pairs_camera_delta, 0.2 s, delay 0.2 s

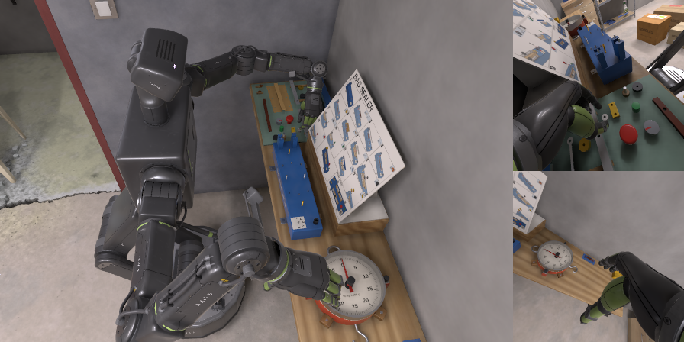R 80 211 684, -3 62 78, 100 -3 5, 96, tips 15 -12 123, 21 106 124, 4 106 125, -13 107 122, -28 104 102. L 181 -192 1498, -29 61 73, -13 -79 60, 14, tips 15 -26 125, 15 -67 125, 6 -44 75, -10 -41 66, -21 -39 59. Base. Camera 1095, 3 -62 -79

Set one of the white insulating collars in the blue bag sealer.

R: position x=+0 y=+0 z=+0 | L: position x=+0 y=+2 z=+2 grip=-1 thumb thumb_x=+0 thumb_y=+0 thumb_z=+0 index index_x=+0 index_y=+0 index_z=+0 middle middle_x=+0 middle_y=+1 middle_z=+0 ring ring_x=+0 ring_y=+1 ring_z=+0 little little_x=+0 little_y=+0 little_z=+0 | base forward=+0 left=+0 turn_left=+0.0
